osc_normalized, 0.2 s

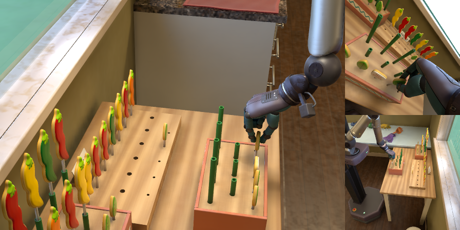R 369 224 169, 3 -12 -99, 99 17 0, 0, tips 15 35 124, 16 55 126, 6 44 68, -9 41 60, -21 40 55. Base. Camera 250 1181 863, 28 -78 -56, -94 -34 2

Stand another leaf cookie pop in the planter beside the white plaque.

[-0.005, -0.001, -0.084, 0.005, -0.002, -0.032, 1.00, 0.000, 0.000, 0.000, 0.000, 0.000, 0.000, 0.000, 0.000, 0.000, 0.000, 0.000, 0.000, 0.000, 0.000, 0.000, 0.000, 0.000, 0.000]
